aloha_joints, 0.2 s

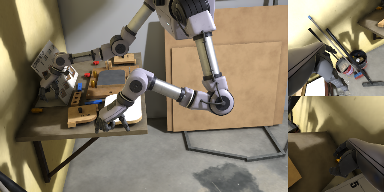R joints 34 3 53 18 -53 -27, 656 -259 70, 0 0 -100, 94 33 0, 38, tips 15 20 124, 23 73 126, 5 74 125, -11 40 66, -27 38 59. L joints -16 26 135 19 -79 14, 385 325 207, 0 0 -100, -100 8 0, 71, tips 15 12 123, 26 -104 125, 5 -44 79, -11 -40 66, -27 -38 60. Torso joints 658. Base. Camera 439 1252 876, -17 -85 -50, -97 22 -5
[-0.275, 0.458, 2.348, 0.325, -1.371, 0.244, 0.74, 0.015, 0.012, 0.123, 0.026, -0.104, 0.125, 0.005, -0.044, 0.079, -0.011, -0.040, 0.066, -0.027, -0.038, 0.060, 0.600, 0.045, 0.917, 0.311, -0.928, -0.464, 0.40, 0.015, 0.020, 0.124, 0.023, 0.073, 0.126, 0.005, 0.074, 0.125, -0.011, 0.040, 0.066, -0.027, 0.038, 0.059, 0.658, 0.000, 0.000, 0.000]

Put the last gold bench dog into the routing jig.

[-0.275, 0.458, 2.348, 0.325, -1.371, 0.244, 0.74, 0.015, 0.012, 0.123, 0.026, -0.104, 0.124, 0.005, -0.043, 0.074, -0.011, -0.040, 0.067, -0.027, -0.038, 0.060, 0.600, 0.045, 0.917, 0.311, -0.928, -0.464, 0.40, 0.015, 0.021, 0.124, 0.023, 0.073, 0.126, 0.005, 0.074, 0.125, -0.011, 0.040, 0.066, -0.027, 0.038, 0.059, 0.658, 0.000, 0.000, 0.000]
